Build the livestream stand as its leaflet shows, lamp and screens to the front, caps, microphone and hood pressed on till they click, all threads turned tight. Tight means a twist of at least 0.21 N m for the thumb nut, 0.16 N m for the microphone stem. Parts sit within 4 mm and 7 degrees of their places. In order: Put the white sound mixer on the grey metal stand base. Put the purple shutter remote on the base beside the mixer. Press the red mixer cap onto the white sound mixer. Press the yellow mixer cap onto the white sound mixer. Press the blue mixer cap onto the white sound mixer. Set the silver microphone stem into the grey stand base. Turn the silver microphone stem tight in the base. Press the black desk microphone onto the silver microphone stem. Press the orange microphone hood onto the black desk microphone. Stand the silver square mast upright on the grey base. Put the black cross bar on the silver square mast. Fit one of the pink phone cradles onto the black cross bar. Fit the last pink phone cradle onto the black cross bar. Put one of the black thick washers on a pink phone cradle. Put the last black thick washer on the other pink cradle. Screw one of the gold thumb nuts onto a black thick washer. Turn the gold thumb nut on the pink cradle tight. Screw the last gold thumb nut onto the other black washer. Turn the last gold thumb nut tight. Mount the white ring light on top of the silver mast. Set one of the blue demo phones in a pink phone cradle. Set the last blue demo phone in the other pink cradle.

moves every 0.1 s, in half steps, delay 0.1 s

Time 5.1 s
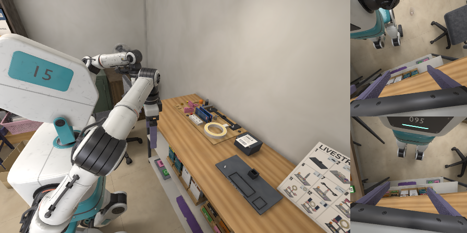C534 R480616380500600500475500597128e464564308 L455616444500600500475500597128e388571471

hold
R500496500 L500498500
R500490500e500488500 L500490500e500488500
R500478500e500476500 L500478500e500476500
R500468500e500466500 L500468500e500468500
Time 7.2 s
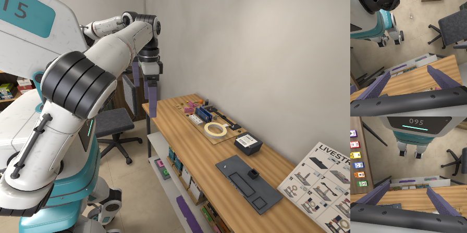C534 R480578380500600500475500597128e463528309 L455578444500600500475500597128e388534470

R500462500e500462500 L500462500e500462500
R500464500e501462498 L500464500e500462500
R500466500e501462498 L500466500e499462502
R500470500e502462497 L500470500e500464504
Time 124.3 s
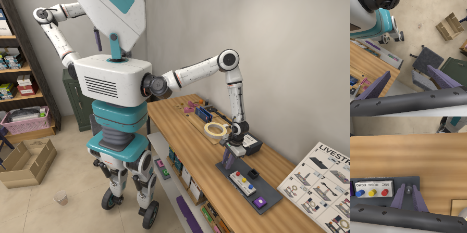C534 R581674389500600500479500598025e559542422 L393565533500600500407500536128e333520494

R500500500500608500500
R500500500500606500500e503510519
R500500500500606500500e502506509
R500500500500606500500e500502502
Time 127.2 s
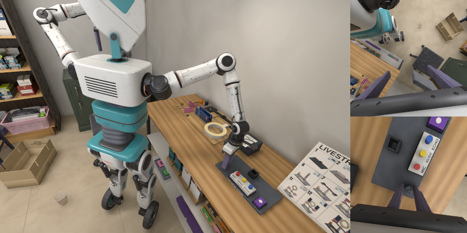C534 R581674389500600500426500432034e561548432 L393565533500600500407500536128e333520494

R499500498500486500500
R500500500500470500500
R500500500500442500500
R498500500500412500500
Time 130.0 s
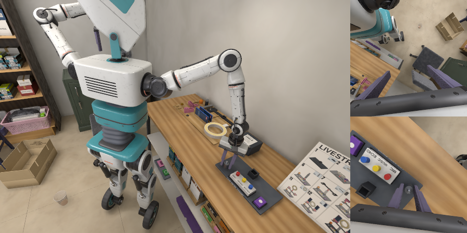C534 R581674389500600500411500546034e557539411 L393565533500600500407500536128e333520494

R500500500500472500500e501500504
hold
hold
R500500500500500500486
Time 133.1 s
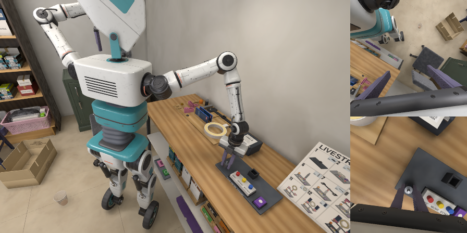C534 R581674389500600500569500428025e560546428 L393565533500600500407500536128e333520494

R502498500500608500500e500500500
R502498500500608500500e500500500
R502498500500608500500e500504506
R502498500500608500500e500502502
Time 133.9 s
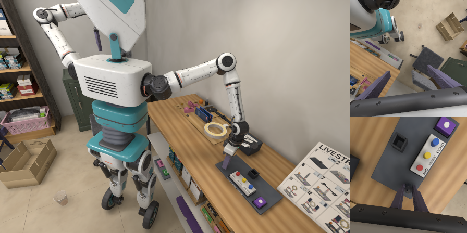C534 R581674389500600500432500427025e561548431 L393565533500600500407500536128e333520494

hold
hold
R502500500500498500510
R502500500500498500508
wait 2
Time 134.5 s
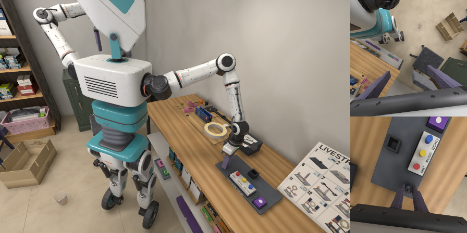C534 R581674389500600500427500432025e561548432 L393565533500600500407500536128e333520494

R500500500500500500500
hold
R498498500500498500500
R500500500500486500500
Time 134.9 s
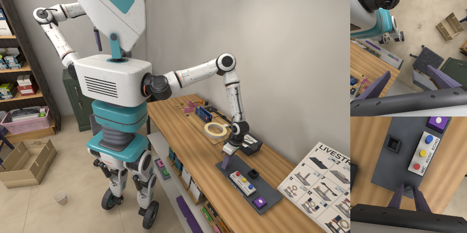C534 R581674389500600500427500432033e561548432 L393565533500600500407500536128e333520494

R500500500500470500500
R500500500500442500500
R499500498500412500500
R500500500500396500500e497480464
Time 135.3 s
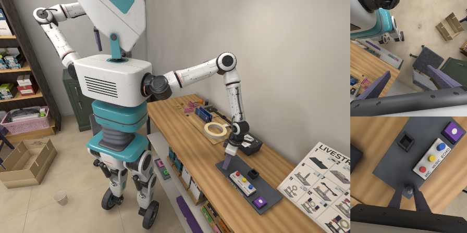C534 R581674389500600500454500411033e560547430 L393565533500600500407500536128e333520494

R500500500500394500500
R500500500500394500500
R498500500500392500500
R498500500500392500500
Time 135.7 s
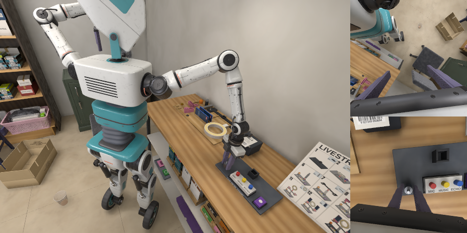C534 R581674389500600500534500406033e559543422 L393565533500600500407500536128e333520494

R500500500500394500500e493486461
R500500500500394500500
R500500500500394500500
R500502500500394502500e498496483
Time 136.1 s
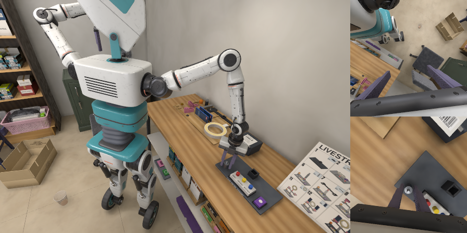C534 R581674389501600500592499461033e558539414 L393565533500600500407500536128e333520494

R500500500500394502500e501500496
R500500500500394500500e500500500
R500500500502394500500e500502502
R500500500500392500500e500500502
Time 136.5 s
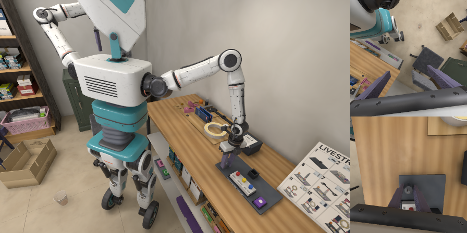C534 R581674389500600500591500541033e558539412 L393566533500600500407500536128e333520494

R500500500500392500500e500498500
R500500502500394500500e500500500
R500500500500394500500e500500502
R500498500500392500500e500500500
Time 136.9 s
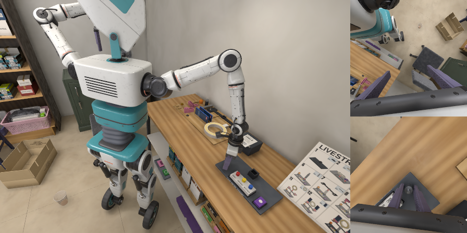C534 R581674389500600500532500595033e558539412 L393566533500600500407500536128e333520494

R500500500500392500500e500500498
R500500500500394500500e500500498
R500500500500394500500e500500500
R500500500500392500500e500500502
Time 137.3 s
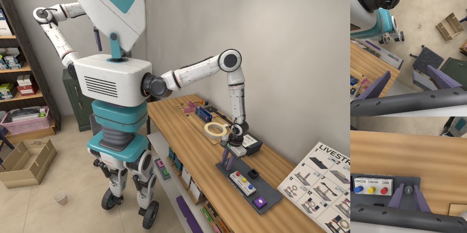C534 R581674389500600500452500588033e557539411 L393565533500600500407500536128e333520494

R500500500500394500500e500500500
R500500500500418500500e500500500
R500500500500448500500
R500500500500472500500
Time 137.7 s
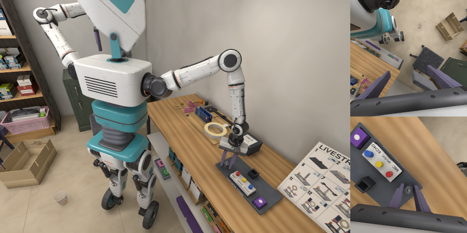C534 R581674389500600500407500537033e557539411 L393565533500600500407500536128e333520494

hold
hold
R500500500500502500487
hold
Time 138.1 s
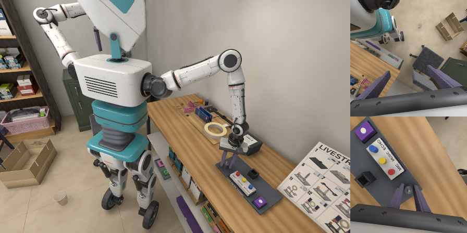C534 R581674389500600500404500529033e557539411 L393565533500600500407500536128e333520494

hold
hold
hold
hold
hold
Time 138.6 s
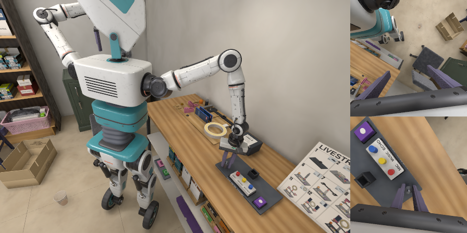C534 R581674389500600500405500530025e557539411 L393565533500600500407500536128e333520494

R500500500500512500500
R500502500500530500500
R500502500500560500500
R500502500500588500500
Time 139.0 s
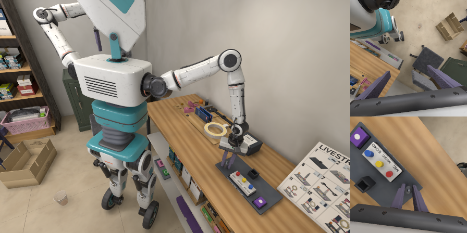C534 R581674389500600500411500546025e557539412 L393565533500600500407500536128e333520494

R500500500500602500500
R500500500500606500500
R500500500500608500500
R500500500500608502500
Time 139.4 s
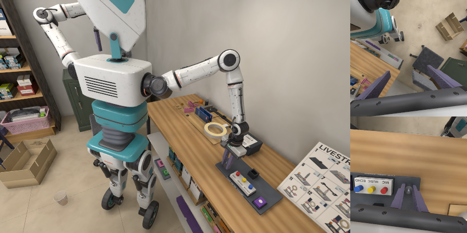C534 R581674389500600500470500595025e559541419 L393565533500600500407500536128e333520494

R500500500500606502500
R500500500500606500500
R500500500500606500500e503512521
R500500500500606500500e502510515
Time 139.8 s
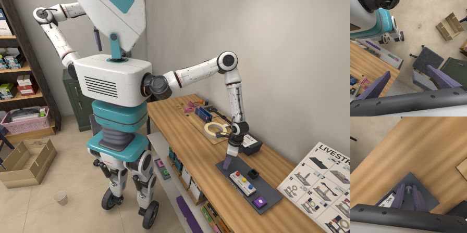C534 R581674389500600500549500587025e560545426 L393565533500600500407500536128e333520494

R500500500500608500500e501502504
R500500500500608502500e499496496
R500500500500606500500e500500500
R500500500500606500500e500502502
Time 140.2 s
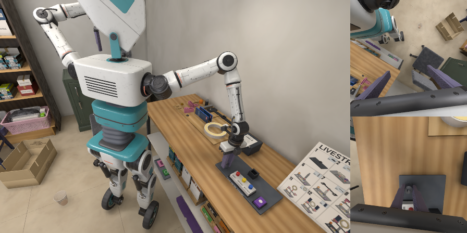C534 R581674389500600500597500523025e560546428 L393566533500600500407500536128e332520494

R500500500500608500500e500502502
R500500500500608500500e500500500
R502500500500608500500e501498496
R502500500500608500500e500498498
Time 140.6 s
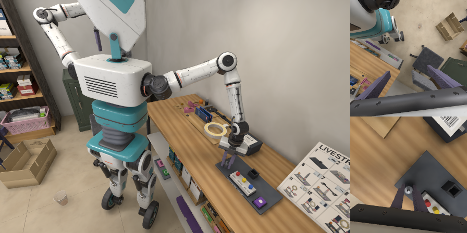C534 R581674389500600500583500444025e560546428 L393565533500600500407500536128e333520494

R502500500500606500500e500500502
R502500500500606500500e499498498
R502500500500608500500e500500500
R502500500500608500500e501502504
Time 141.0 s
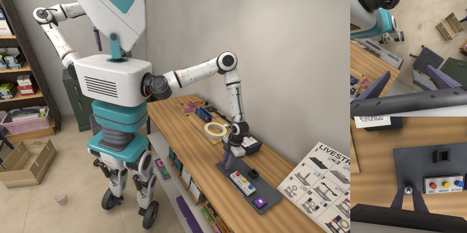C534 R581674389500600500515500401025e560546428 L393566533500600500407500536128e333520494

R502500500500606500500e500500500
R502500500500604500500e499500504
R502500500500584500500
R502500500500554500500
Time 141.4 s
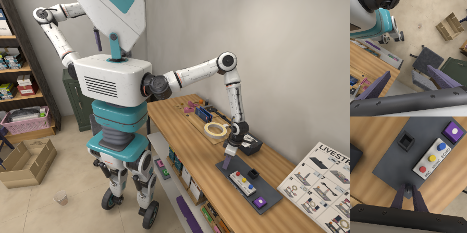C534 R581674389500600500440500420025e560546428 L393565533500600500407500536128e333520494

R502500500500526500500
R502500500500508500500
hold
hold
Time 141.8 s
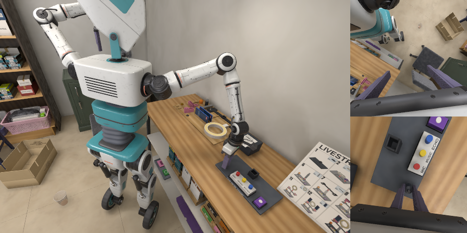C534 R581674389500600500427500432025e561547430 L393565533500600500407500536128e333520494

R502500500500500500510
R502500500500500500509
hold
R500500500
R499500498500494500500
R499500498500480500500
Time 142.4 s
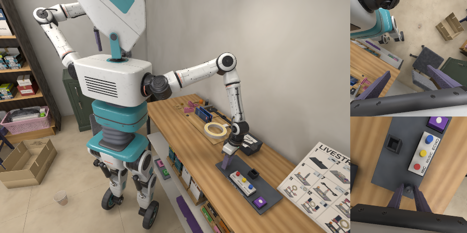C534 R581674389500600500426500432034e561548430 L393565533500600500407500536128e333520494

R498500500500456500500
R500500500500424500500
R500500500500402500500
R500500500500394500500
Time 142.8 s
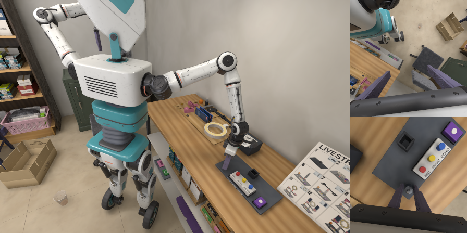C534 R581674389500600500454500411034e560546428 L393565533500600500407500536128e333520494

R500500500500392500500
R500500500500394500500e495482464
R500500500500394500500
R500500500500392500500
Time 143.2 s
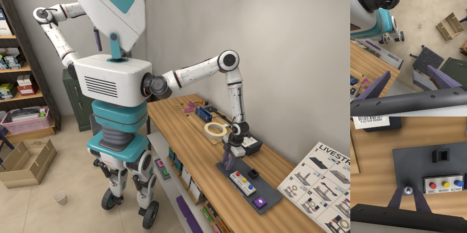C534 R581674389500600500534500406034e559542420 L393565533500600500407500536128e333520494

R500500500500394500500e493488463
R500500500500394500500
R498500500500394500500e495494478
R500500500500394502500e500500498
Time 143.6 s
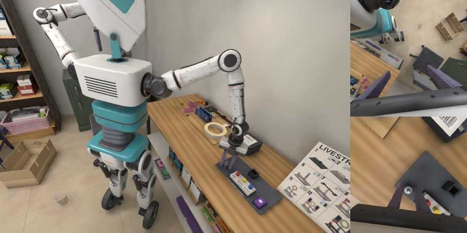C534 R581674389500600500592500461034e558539412 L393566533500600500407500536128e333520494

R500500500500394502500e501502504
R500500500500394500500e500500502
R500500500500392500500e499498498
R500500500500392500500e500498498
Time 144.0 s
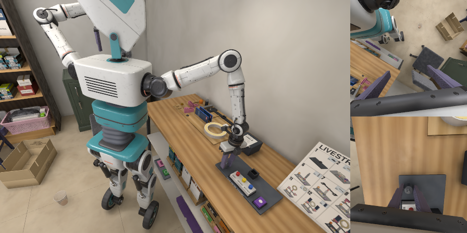C534 R581675389500600500591500541034e558539412 L393566533500600500407500536128e333520494

R500500500500394500500e501500502
R500500500500394500500e500500502
R500500500500392500500e498500500
R500500500500392500500e499500498
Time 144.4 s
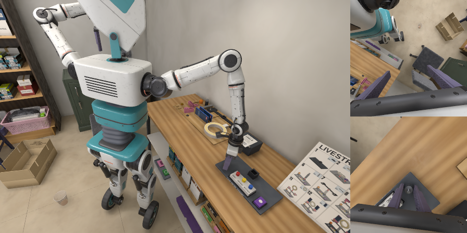C534 R581675389500600500532500595034e558539412 L393566533500600500407500536128e332520494

R500500500500394500500e500500500
R500500500500394500500e501500502
R500500500500392500500e502500500
R500500500500392500500e500500498
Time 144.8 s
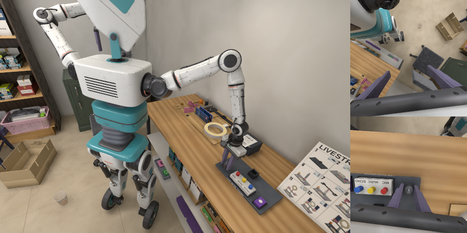C534 R581674389500600500452500588034e558539412 L393565533500600500407500536128e333520494

R500500500500404500500e500500500
R500500500500432500500
R500500500500462500500e501500504
R500500500500484500500
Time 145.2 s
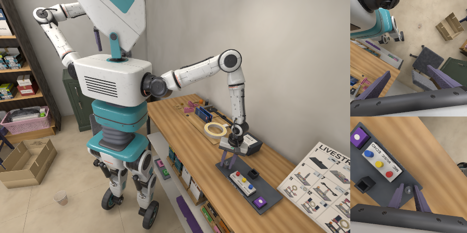C534 R581674389500600500407500536034e558539411 L393565533500600500407500536128e332520494

hold
hold
R500500500500500500479
hold
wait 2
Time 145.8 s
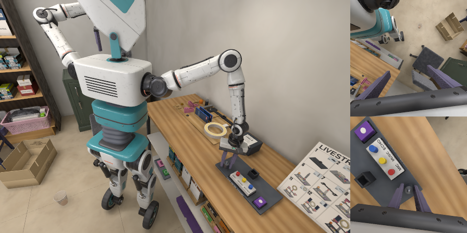C534 R581674389500600500404500529034e558539412 L393565533500600500407500536128e332520494

hold
hold
R500500498500506500500
R500500498500520500500
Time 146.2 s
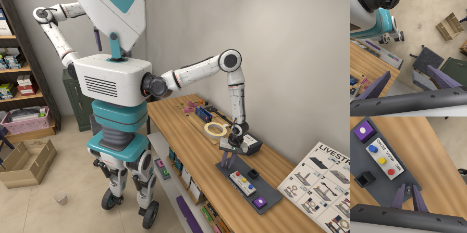C534 R581674389500600500404500529025e558539412 L393565533500600500407500536128e332520494

R500500500500544500500
R500500500500574500500
R500500500500596500500
R500500500500604500500
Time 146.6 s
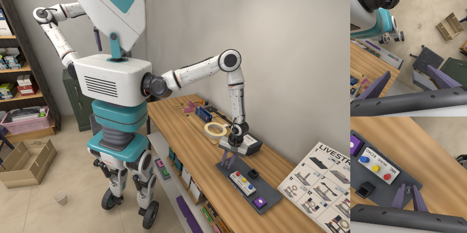C534 R581674389500600500420500560025e558540415 L393565533500600500407500536128e332520494

R500500500500604500500
R500500500500604502500
R500500500500604502500
R500500500500604500500
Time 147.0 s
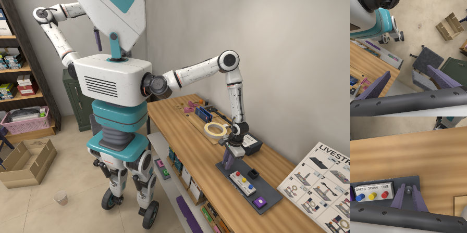C534 R581675389500600500488500599025e560543423 L393565533500600500407500536128e332520494

R500500500500604500500e502514523
R500500500500606500500e501508515
R500500500500606500500e500500502
R500500500500604500500e499496496
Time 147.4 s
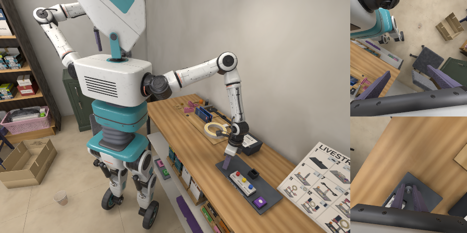C534 R581675389500600500563500577025e560546428 L393566533500600500407500536128e333520494

R500500500500604500500e500500500
R500500500500606500500e500500500
R500500500500606500500e500500500
R500500500500604500500e500500502
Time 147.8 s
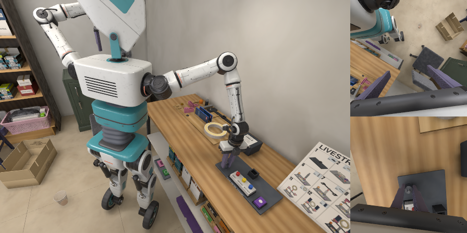C534 R581675389500600500600500508025e560546428 L393565533500600500407500536128e333520494

R502500500500604500500e500500500
R502500500500606500500e500500500
R502500500500606500500e500500500
R502498500500604500500e500500500
